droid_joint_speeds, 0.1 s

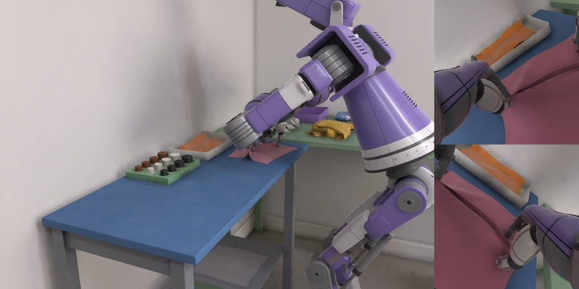R joints 74 61 -81 136 17 -75 78, 398 -158 15, 1 0 -100, 100 7 1, 27, tips 14 17 124, 15 76 125, 6 43 74, -10 40 66. L joints 77 27 -81 128 17 -105 89, 403 16 38, 0 0 -100, -100 -8 0, 0, tips 16 -45 122, 16 -60 124, 7 -45 62, -10 -44 55. Torso joints 410. Base. Camera -249 1374 484, 49 -83 -27, -86 -50 -2

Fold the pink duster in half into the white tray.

[0.00, 0.00, 0.00, 0.00, 0.00, 0.00, 0.00, 0.71, 0.000, 0.000, 0.000, 0.000, 0.000, 0.000, 0.000, 0.000, 0.000, 0.000, 0.000, 0.000, 0.00, 0.00, 0.00, 0.00, 0.00, 0.00, 0.00, 1.00, 0.000, 0.000, 0.000, 0.000, 0.000, 0.000, 0.000, 0.000, 0.000, 0.000, 0.000, 0.000, 0.000, 0.000, 0.000, 0.00]
